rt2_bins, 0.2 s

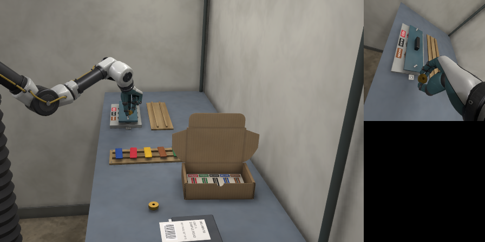R 622 -216 93, -1 0 -100, 88 48 -1, 23, tips 15 27 124, 24 65 126, 6 66 125, -10 42 58, -22 41 53. Base. Camera -321 -1393 652, 68 63 -37, 69 -73 3

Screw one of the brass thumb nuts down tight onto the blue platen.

0 146 154 128 128 128 161 235 128 128 128 128 127 127 128 127 128 128 128 127 128 128 127 128 128 128
